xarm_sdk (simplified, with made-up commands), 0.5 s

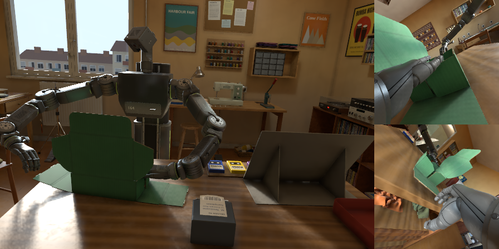R 547 -345 32, 23 32 -92, 28 88 38, 54, tips 13 6 105, 17 72 106, 3 72 105, -11 73 102, -23 75 92. L 553 120 30, -15 -58 -80, -24 81 -54, 40, tips 57 -74 73, 29 -122 80, 5 -131 84, -20 -124 78, -42 -106 65. Base. Camera 1424 346 494, -96 -8 -25, -10 99 6
right.set_servo_cartesian([547.2, -345.5, 32.2, 157.8, 6.6, 159.9])
right.set_gripper_position(568)
right.move_thumb(12.6, 5.7, 105.0)
right.move_index(17.3, 72.1, 105.7)
right.move_middle(3.3, 72.2, 105.5)
right.move_ring(-10.8, 72.8, 102.2)
right.move_little(-23.3, 75.1, 91.7)
left.set_servo_cartesian([552.8, 120.1, 29.9, -146.2, -15.1, -173.3])
left.set_gripper_position(418)
left.move_thumb(57.0, -74.0, 72.5)
left.move_index(28.8, -121.7, 79.6)
left.move_middle(4.6, -130.8, 83.6)
left.move_ring(-19.7, -124.0, 78.3)
left.move_little(-41.9, -106.3, 65.2)
base.move(0.0, 0.0, 0.0)

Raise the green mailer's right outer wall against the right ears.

right.set_servo_cartesian([546.7, -328.7, 3.3, 135.0, 7.4, 154.8])
right.move_index(17.3, 71.6, 105.7)
right.move_middle(3.3, 71.6, 105.5)
right.move_ring(-10.7, 72.9, 102.2)
right.move_little(-23.3, 75.1, 92.0)
left.set_servo_cartesian([552.1, 119.9, 22.5, -146.6, -15.9, -173.2])
left.set_gripper_position(453)
left.move_thumb(56.9, -70.9, 75.6)
left.move_index(28.3, -122.3, 78.4)
left.move_middle(5.0, -132.0, 81.5)
left.move_ring(-19.7, -124.1, 78.3)
left.move_little(-43.5, -104.5, 64.9)
